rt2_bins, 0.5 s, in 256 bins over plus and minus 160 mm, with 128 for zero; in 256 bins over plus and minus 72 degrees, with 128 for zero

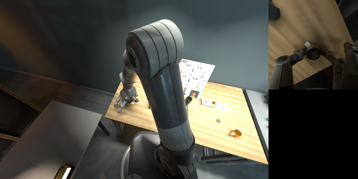R 421 233 858, -1 2 -100, -62 79 3, 40, tips 0 -33 175, 30 105 172, 0 30 178, -30 105 172. Base. Head 4 55. Camera 13 162 1606, 58 4 -82, 7 -100 0

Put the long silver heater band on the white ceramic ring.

0 125 97 190 128 128 101 212 128 128 128 128 121 131 128 128 128 128 124 130 128 128 128 128 128
